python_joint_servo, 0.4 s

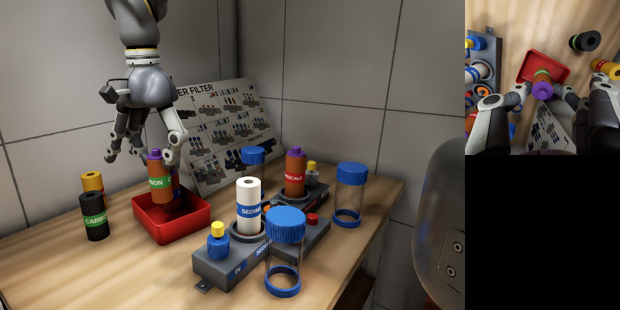R joints -12 48 24 85 -39 62 -17, 613 289 881, -1 -1 -100, 73 69 -2, 34, tips 0 -30 175, 30 102 174, 0 27 178, -30 96 176. Torso joints 752. Camera 41 310 1081, 90 -28 -34, -31 -95 -3
arm.servo_j([-0.203, 0.830, 0.419, 1.488, -0.685, 1.079, -0.305])
arm.gripper.move(0.034)
arm.move_thumb(0.000, -0.030, 0.175)
arm.move_index(0.030, 0.102, 0.174)
arm.move_middle(0.000, 0.027, 0.178)
arm.move_ring(-0.030, 0.096, 0.176)
torso.move(0.752)

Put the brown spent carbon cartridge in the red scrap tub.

arm.servo_j([-0.215, 0.851, 0.417, 1.465, -0.684, 1.066, -0.292])
arm.gripper.move(0.019)
arm.move_thumb(0.000, -0.013, 0.169)
arm.move_index(0.030, 0.108, 0.169)
arm.move_middle(0.000, 0.002, 0.168)
arm.move_ring(-0.030, 0.095, 0.176)
